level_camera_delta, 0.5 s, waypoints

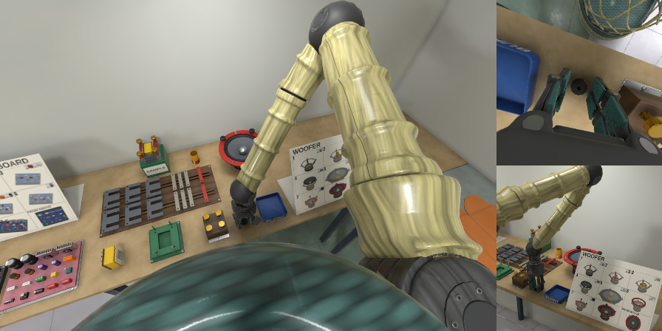R -16 818 356, 0 100 1, -93 0 -36, 40. Base. Head -19 52. Camera 846, 0 79 62, 100 0 0

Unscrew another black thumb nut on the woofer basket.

R491409529500511500500 B500500500
